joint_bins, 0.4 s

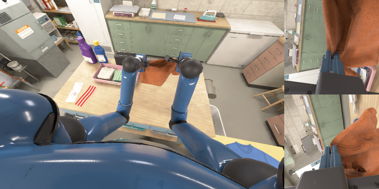R joints -17 28 132 -11 -98 97, 611 -99 443, 88 7 -47, -47 0 -88, 2. L joints -12 23 129 1 -96 -83, 611 97 388, 82 -20 -54, -56 0 -83, 4. Torso joints 801. Base. Camera 99 15 812, 52 11 -85, 21 -98 0

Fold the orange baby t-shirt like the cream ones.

128 129 127 128 128 128 10 128 129 127 128 128 128 0 156 128 128 128
